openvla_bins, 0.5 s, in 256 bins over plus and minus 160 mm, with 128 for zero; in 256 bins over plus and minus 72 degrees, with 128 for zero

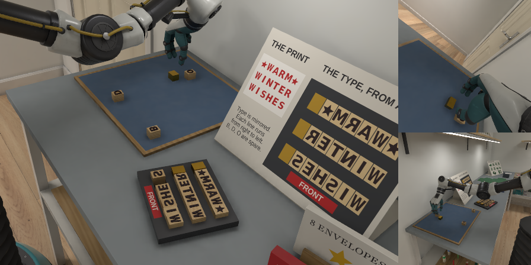R -66 -221 1209, -6 80 60, -57 -52 64, 33, tips 15 23 124, 24 71 125, 6 71 125, -10 40 66, -22 39 60. Base. Camera 635, 6 -80 -60

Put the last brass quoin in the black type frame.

120 156 143 128 128 128 90 128 128 128 128 129 128 128 128 128 128 128 128 128 128 128 128 128 128
